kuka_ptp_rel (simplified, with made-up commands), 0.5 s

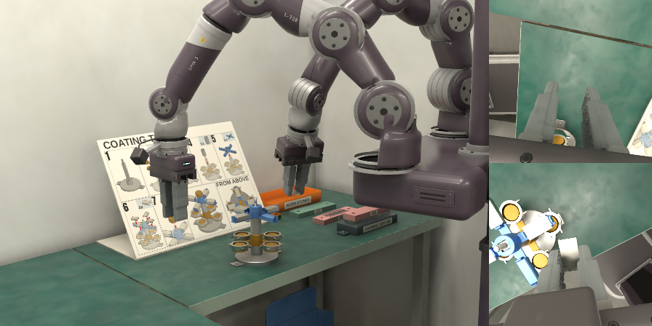R joints -54 13 44 90 -31 35 111, 332 75 163, 26 -15 -95, -51 -86 0, 19. L joints 23 33 17 95 0 36 -125, 440 353 157, -1 0 -100, 98 -20 -1, 28. Torso joints 729. Base. Camera -443 1281 519, 59 -78 -20, -80 -60 -3

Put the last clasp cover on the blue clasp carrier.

R: PTP_REL {A1 -3.00, A2 9.56, A3 -4.59, A4 -8.40, A5 1.72, A6 -0.66, A7 -14.72}
R: GRIP(0.1)
L: PTP_REL {A1 -0.07, A2 -0.09, A3 0.02, A4 0.09, A5 -0.04, A6 -0.04, A7 0.10}
